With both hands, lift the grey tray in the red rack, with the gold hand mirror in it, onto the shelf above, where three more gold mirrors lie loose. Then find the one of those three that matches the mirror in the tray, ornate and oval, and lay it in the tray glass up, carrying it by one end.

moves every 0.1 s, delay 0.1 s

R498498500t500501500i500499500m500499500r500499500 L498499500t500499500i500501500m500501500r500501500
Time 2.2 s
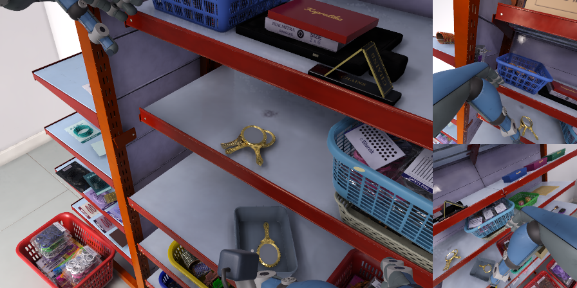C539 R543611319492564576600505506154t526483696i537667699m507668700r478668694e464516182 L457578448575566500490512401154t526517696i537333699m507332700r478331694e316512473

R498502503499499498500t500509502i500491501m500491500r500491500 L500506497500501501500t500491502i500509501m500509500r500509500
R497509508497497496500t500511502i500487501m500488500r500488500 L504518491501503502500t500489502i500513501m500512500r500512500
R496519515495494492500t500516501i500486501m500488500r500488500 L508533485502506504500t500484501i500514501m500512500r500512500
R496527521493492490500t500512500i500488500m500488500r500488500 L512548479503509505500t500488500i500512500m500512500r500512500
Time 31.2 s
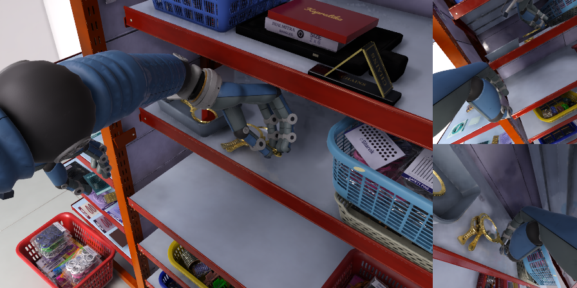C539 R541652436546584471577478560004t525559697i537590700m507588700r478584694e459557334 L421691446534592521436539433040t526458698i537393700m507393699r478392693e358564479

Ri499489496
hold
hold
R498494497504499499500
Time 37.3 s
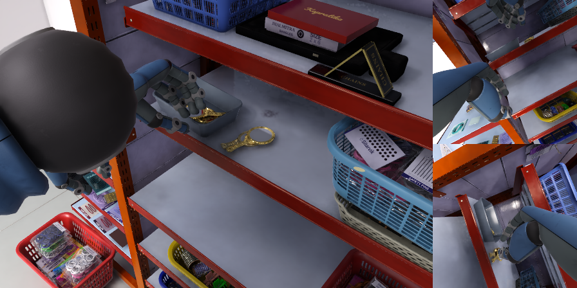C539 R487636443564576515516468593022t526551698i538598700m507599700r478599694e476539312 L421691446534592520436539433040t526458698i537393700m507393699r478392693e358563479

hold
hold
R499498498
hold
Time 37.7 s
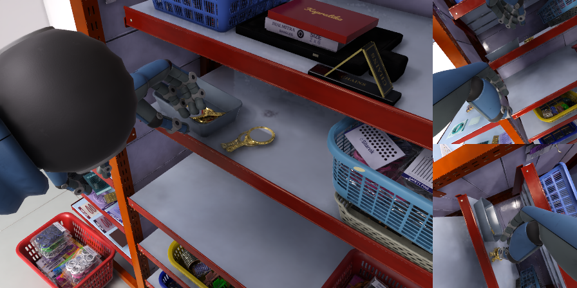C539 R487635443564576515516468593022t526551698i538598700m507599700r478599694e476539312 L421691446534592521436539433040t526458698i537393700m507393699r478392693e358563479

hold
hold
hold
hold
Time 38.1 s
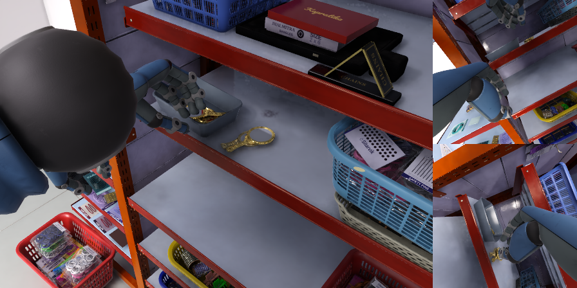C539 R487635443564576515516468593022t526551698i538598700m507599700r478599694e476539312 L421691446534592521436539433040t526458698i537393700m507393699r478392693e358563479

done
